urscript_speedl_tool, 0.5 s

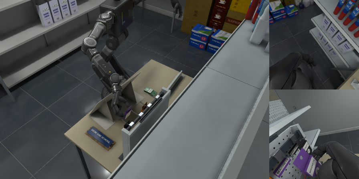R -49 1010 799, 67 51 -54, -62 -1 -79, 45, tips 15 16 124, 24 76 125, 6 76 125, -10 43 56, -22 42 51. L 391 906 1837, -7 69 -72, -70 -55 -45, 63, tips 15 -7 124, 24 -86 126, 6 -85 125, -10 -40 66, -21 -39 60. Base. Camera 1279, 0 71 70, 100 0 0

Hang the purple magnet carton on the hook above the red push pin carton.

speedl(in_tool([0.030, 0.000, 0.034, 0.00, 0.00, 0.00]), a=5) # right
rq_move(175) # right
set_thumb([0.000, 0.000, 0.000]) # right
set_index([0.000, 0.000, 0.000]) # right
set_middle([0.000, 0.000, 0.000]) # right
set_ring([0.000, 0.000, 0.000]) # right
set_little([0.000, 0.000, 0.000]) # right
speedl(in_tool([0.000, 0.000, 0.000, 0.00, 0.00, 0.00]), a=5) # left
rq_move(87) # left
set_thumb([0.000, 0.000, 0.000]) # left
set_index([0.000, 0.000, 0.000]) # left
set_middle([0.000, 0.000, 0.000]) # left
set_ring([0.000, 0.000, 0.000]) # left
set_little([0.000, 0.000, 0.000]) # left
set_base([0.000, 0.000, 0.000])
